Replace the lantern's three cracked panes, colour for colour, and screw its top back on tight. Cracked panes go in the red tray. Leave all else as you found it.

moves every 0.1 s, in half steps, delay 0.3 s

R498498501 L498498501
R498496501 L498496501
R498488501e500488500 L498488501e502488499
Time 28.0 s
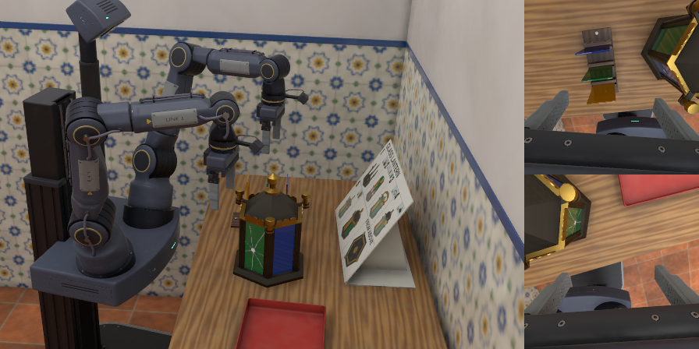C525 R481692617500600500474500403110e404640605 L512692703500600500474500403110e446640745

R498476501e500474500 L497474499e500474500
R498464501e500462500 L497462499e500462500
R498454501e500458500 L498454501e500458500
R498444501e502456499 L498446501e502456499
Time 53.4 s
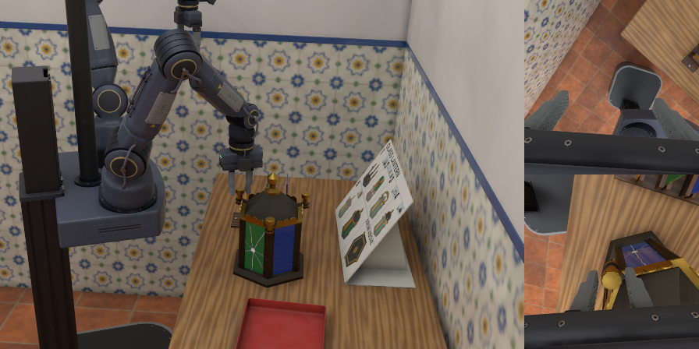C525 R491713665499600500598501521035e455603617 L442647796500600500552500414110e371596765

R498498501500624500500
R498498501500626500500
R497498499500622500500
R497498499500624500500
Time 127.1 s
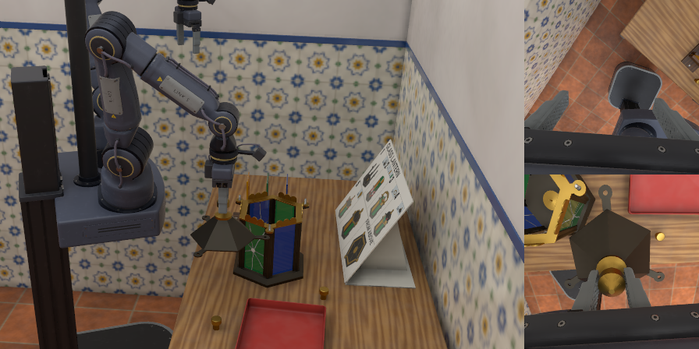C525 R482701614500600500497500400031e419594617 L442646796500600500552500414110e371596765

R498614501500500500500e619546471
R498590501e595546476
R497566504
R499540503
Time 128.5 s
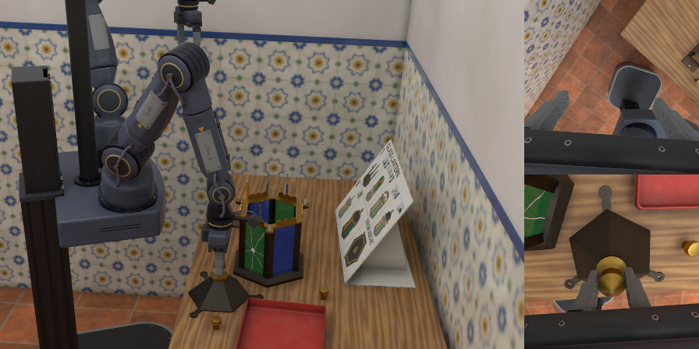C525 R481742612500600500495500400031e459608610 L442647796500600500552500414110e371596765

hold
hold
R498498501
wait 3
R497472499
R497442499
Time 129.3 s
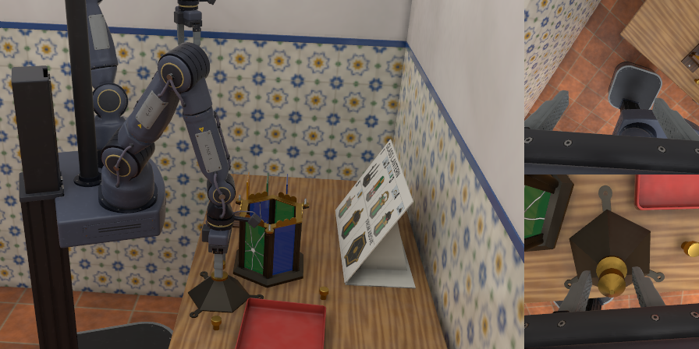C525 R481742612500600500495500400052e459608610 L442647796500600500552500414110e371596765

R499418503
R503410510500498500496
R517404539500490500500
R527406569500482500492
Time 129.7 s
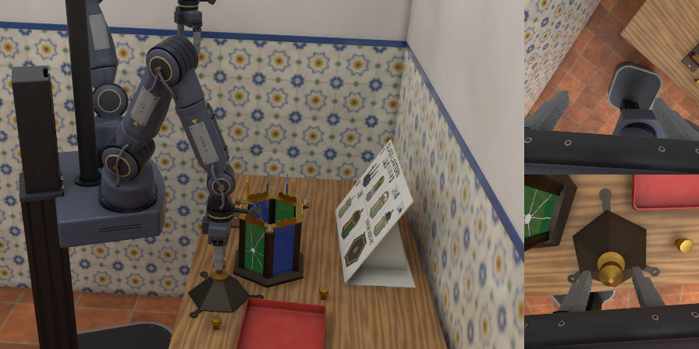C525 R480734612500600500495500400052e453604611 L442647796500600500552500414110e371596765

R536406587500476500500
R538412591501474502495
R539424599501474502500
R544436608502472499494
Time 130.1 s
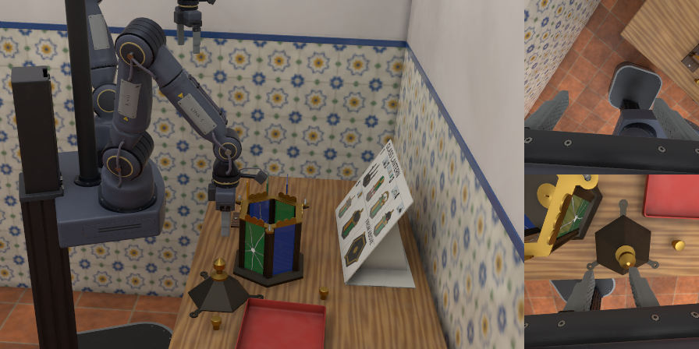C525 R485714622500600499504499400044e435596615 L442647796500600500552500414110e371596765

R547460615502468499500
R549480618501468502495
R549498618501468502500
R544508608502470499500
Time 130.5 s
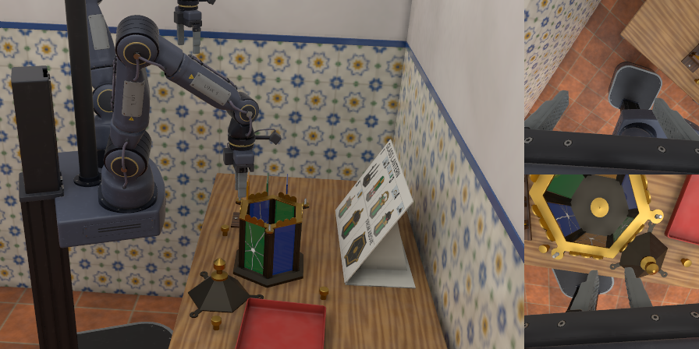C525 R493699643501600499523499403033e433596616 L442647796500600500552500414110e371596765

R527526569502482499500
R512536534502492499500
R502528508502498499500
hold
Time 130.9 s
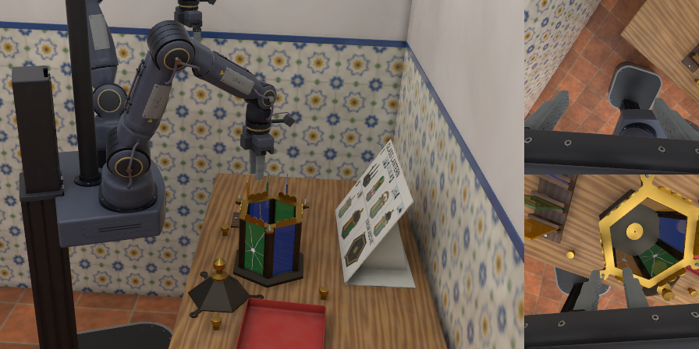C525 R503699666500600499544500410028e451599622 L442647796500600500552500414110e371596765

hold
hold
R499518498499500498494
R499540498499500498492
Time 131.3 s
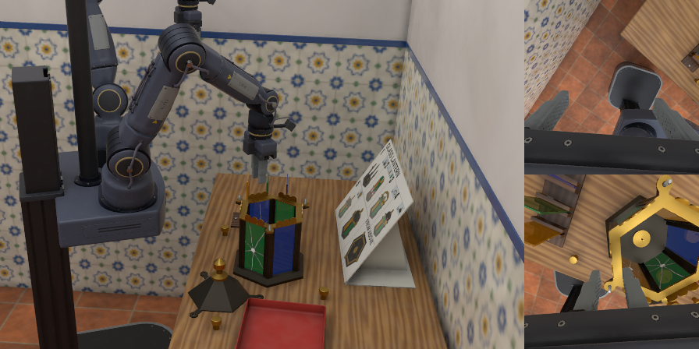C525 R504704669500600500545500411028e457601624 L442647796500600500552500414110e370596765

R499548498
R499544498
R497538499
R497532499
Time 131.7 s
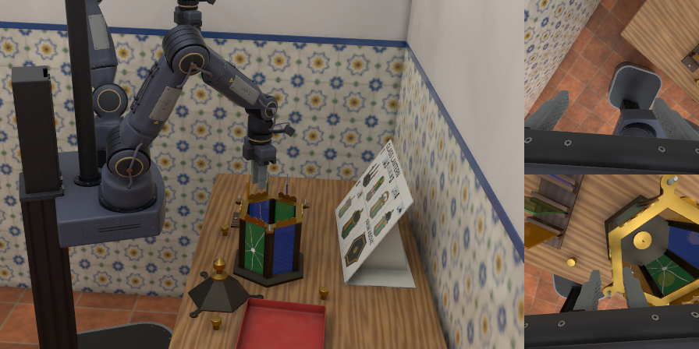C525 R504709669500600500546499411028e459602625 L442647796500600500552500414110e371596765

R499518498
hold
hold
R497498499500500500480
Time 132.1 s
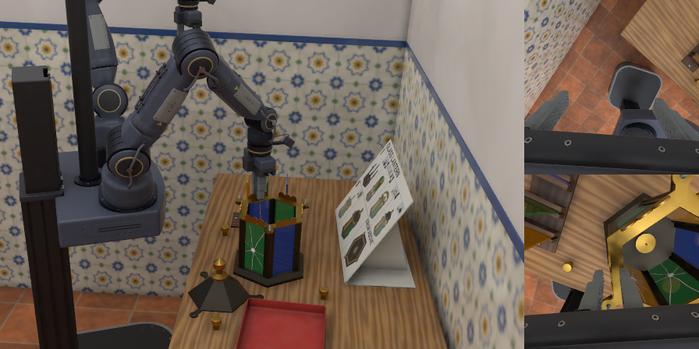C525 R504717669500600500545499411020e464605627 L442647796500600500552500414110e371596765

hold
hold
hold
hold
hold
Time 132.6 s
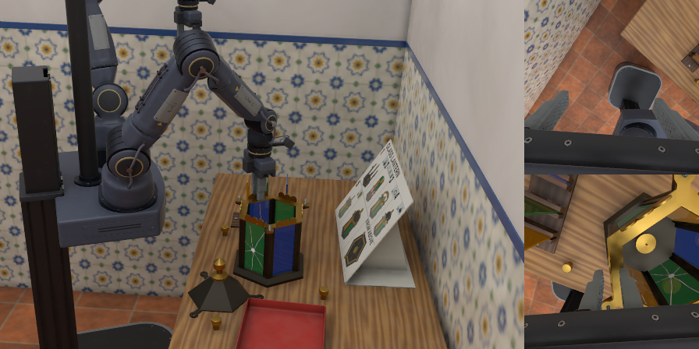C525 R504717669500600500545499411015e464605627 L442647796500600500552500414110e371596765

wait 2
R497484499
R497468499
R499458498
R499458503499498498500
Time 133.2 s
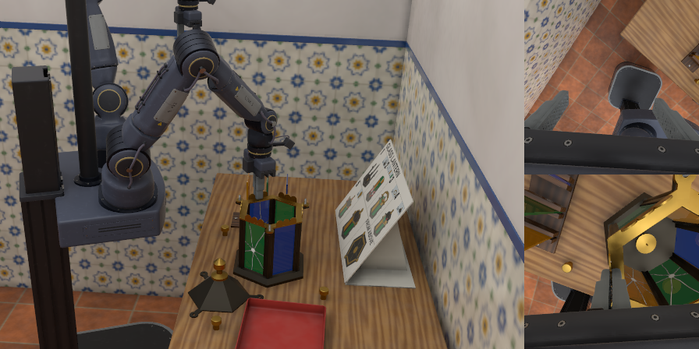C525 R504717669500600500545500411002e464605627 L442647796500600500552500414110e371596765

R495464527499492498500
R487476555497486499500
R480488587497478499500e530510534
R477498612499474498500e542518550
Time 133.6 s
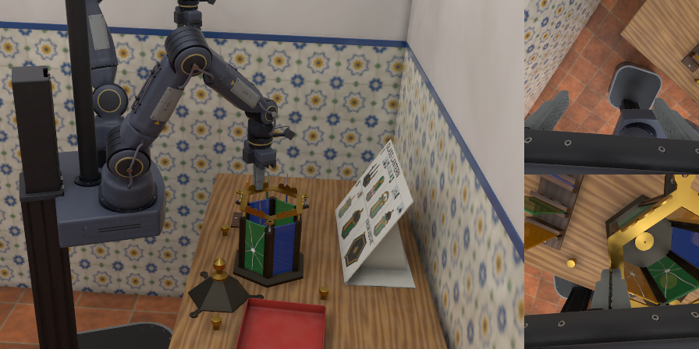C525 R503710669500600501546501411002e460603625 L442647796500600500552500414110e370596765

R473502622499470498500
R471500628499468498500
R473500622499470498500
R472500625499470498500
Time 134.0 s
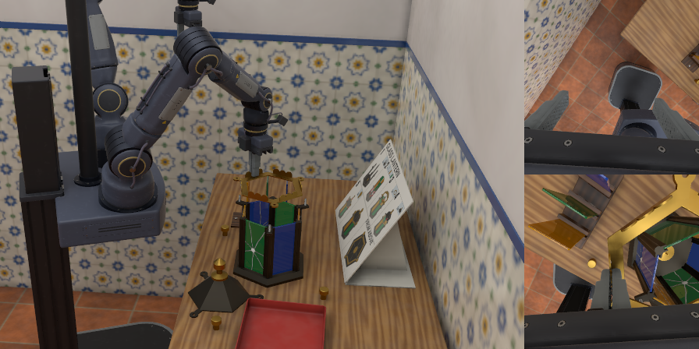C525 R499708689500600500560500420002e465604632 L442647796500600500552500414110e371596765

R473502627499470498500
R472502625499470498500
R472502625501470497500
R473504622500470496500
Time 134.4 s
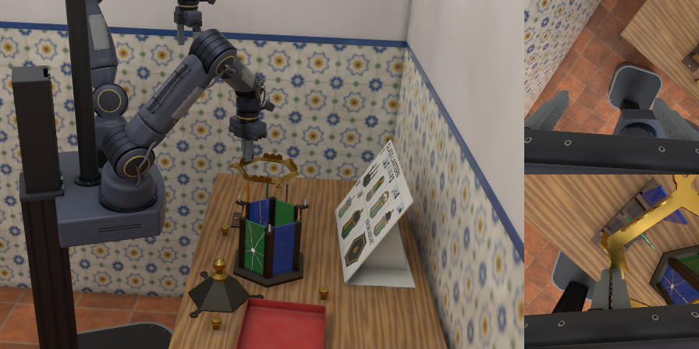C525 R493709716500600500577500436002e473609649 L442647796500600500552500414110e370596765

R474516620500470496500
R477536612499472498500e504566598
R479568595499476498500
R487596569501484497500
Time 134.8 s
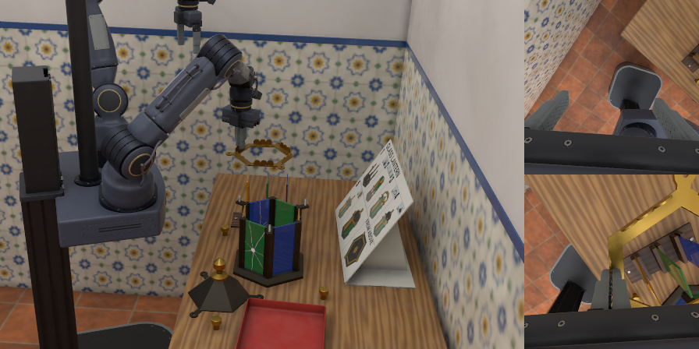C525 R488710742501600499589499454002e475617670 L442647796500600500552500414110e370596765

R493610537503492496500
R497620512
R502620499
R502614495499500498500
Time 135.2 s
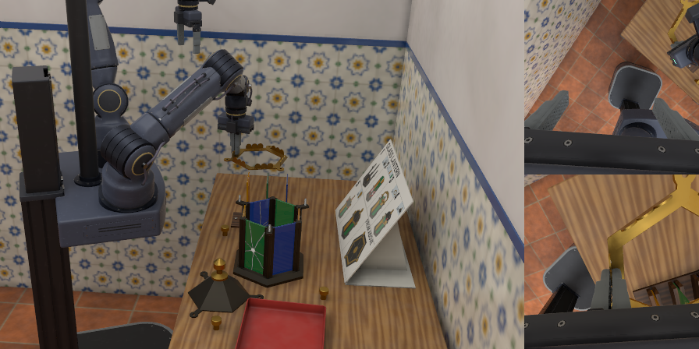C525 R483727761501600499595499469002e476632689 L442647797500600500552500414110e370596765

R502586495
R500562496e505544515
R500540496
R501524497
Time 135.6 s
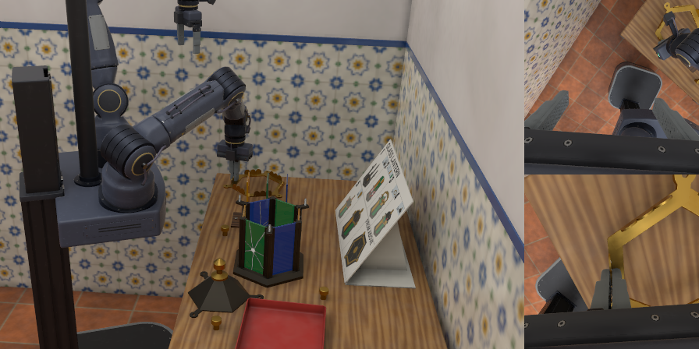C525 R483752762501600499595499470002e477647697 L442647796500600500552500414110e370596765

hold
R499500498
hold
hold
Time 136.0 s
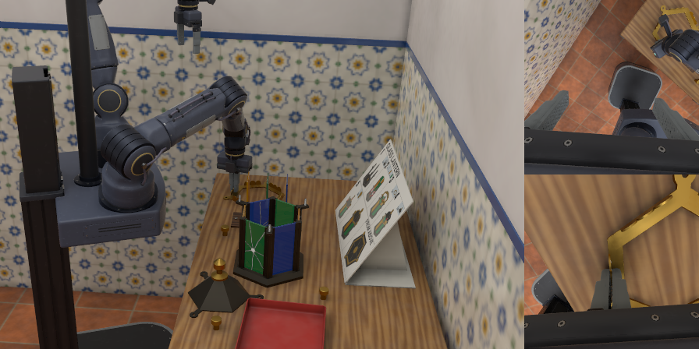C525 R484760762501600500595499470002e478654699 L442647796500600500552500414110e370596765

R500500496501500497518
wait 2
R499500498
hold
R499498498500500500500
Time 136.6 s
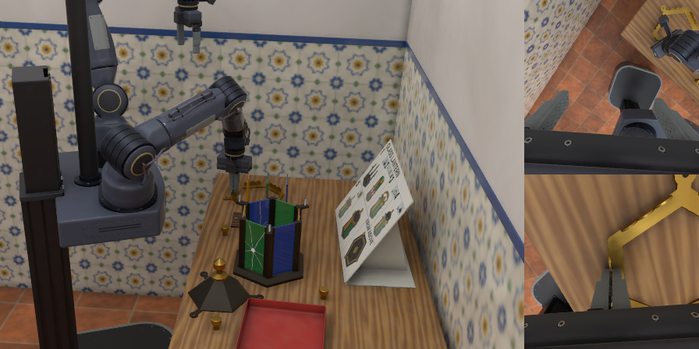C525 R483760762501600500595499470002e478654699 L442647796500600500552500414110e370596765

hold
hold
hold
R499470498
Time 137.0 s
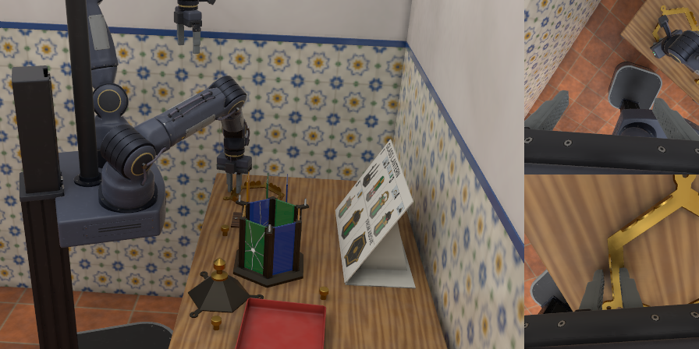C525 R483760762502600500595498470020e478654700 L442647796500600500552500414110e370596765

R499442498
R500418500
R499408494
R503398474500506500500
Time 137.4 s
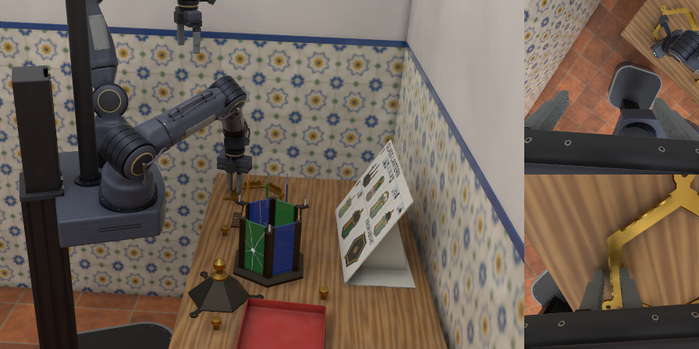C525 R484759762501600500595498469020e478653699 L442647796500600500552500414110e370596765

R509396446500514500500
R516410419500520500500
R520424399500524500500e510426406
R522432389498526501500e506432399
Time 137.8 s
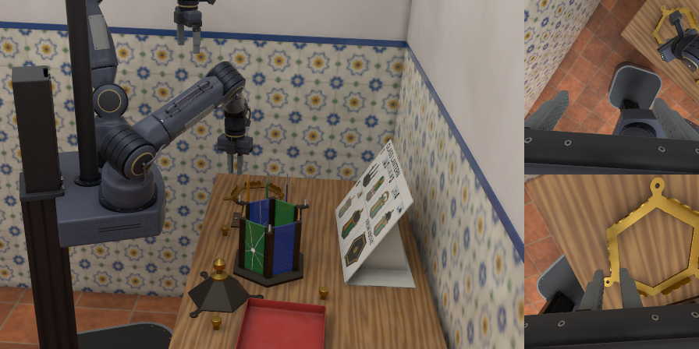C525 R484740760502600500595498468020e477640693 L442647796500600500552500414110e370596765

R522432387499526503500e495436398
R522438385499526503500e484440399
R524444381500528500500e477446398
R524454377500528500500
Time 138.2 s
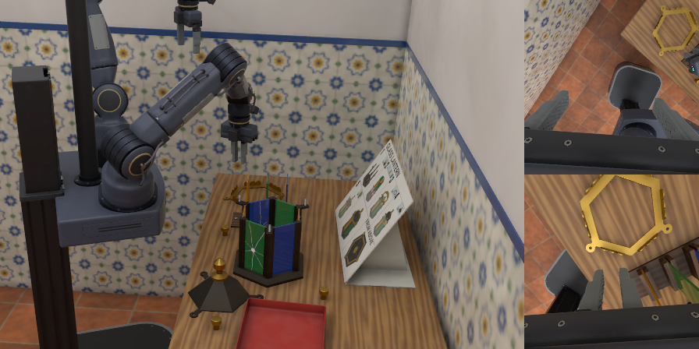C525 R488722741502600500588498453020e478623674 L442647796500600500552500414110e370595765

R524464377499528503500
R526474371499530503500
R526484371498532501503
R525492370500532500500
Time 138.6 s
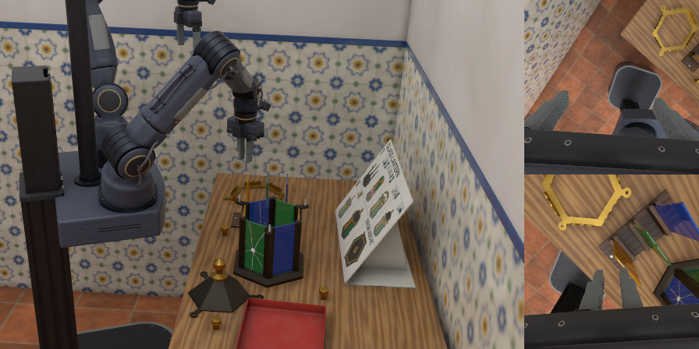C525 R493711717502600500578499437020e474611652 L442647796500600500552500414110e370596765

R525496370500530500500
R525500374500528500500
R522504387498526501500
R512520425498518501500
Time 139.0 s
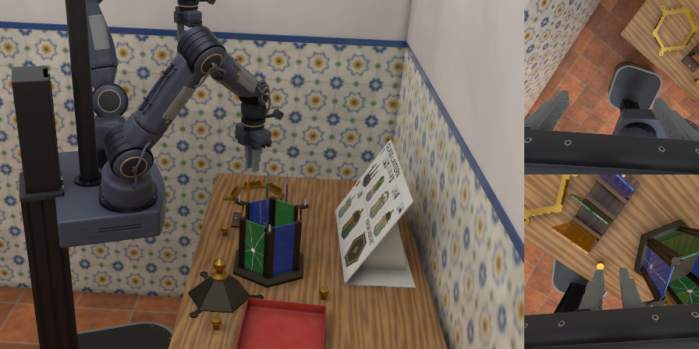C525 R499707690501600500562500421020e465604634 L442647796500600500552500414110e371596765

R505534464500508500500
R502526490500502500500
R499510498
hold
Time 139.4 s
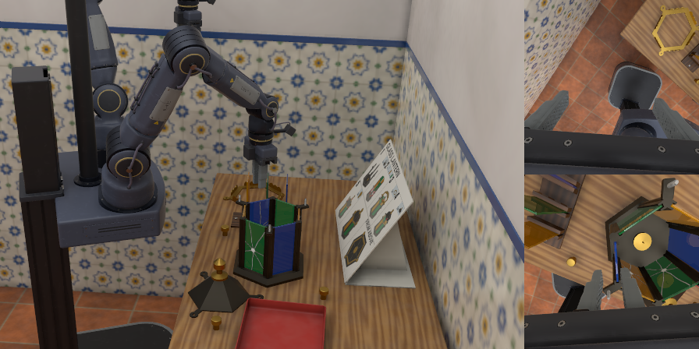C525 R504709668500600500547500412023e459603625 L442647796500600500552500414110e371596765

hold
R498524501
R498548501
R500554500
